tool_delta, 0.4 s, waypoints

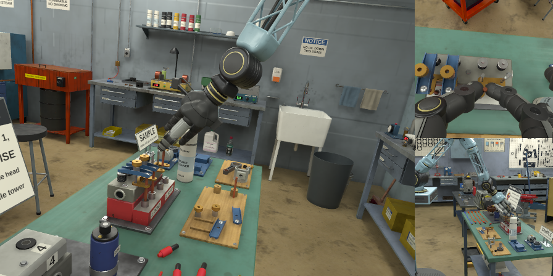R -81 240 774, -59 79 16, 20 -5 98, 1, tips 0 -12 175, 30 94 176, 0 12 178, -30 95 176. Camera 415, 3 27 96, 99 -12 0

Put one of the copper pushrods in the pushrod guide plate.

R498499504499501498499t500513494i500500500m500481490r500500500
